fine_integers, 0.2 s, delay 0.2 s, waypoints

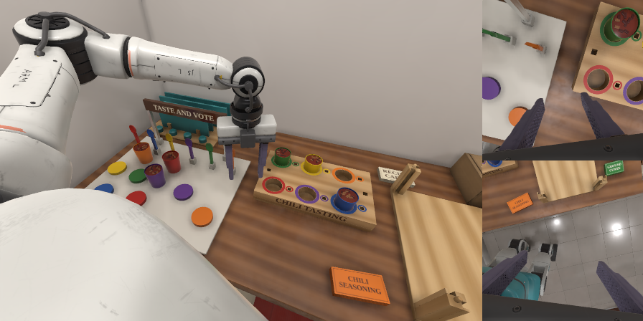R 299 -250 386, 0 0 -100, 0 -100 0, 128. L 434 317 115, 0 -1 -100, 73 -68 1, 68. Base. Head 43 42. Camera 131 56 525, 54 50 -67, 68 -74 0
29938,-25049,38621,-31404,-5,10,12800,43399,31683,11506,28749,12458,22,6789,0,0,0,7427,7399

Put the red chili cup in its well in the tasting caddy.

30002,-24983,38650,-31416,-4,1,12800,39616,40842,11581,28782,12631,-8,6789,-1,-2,-3,7425,7399
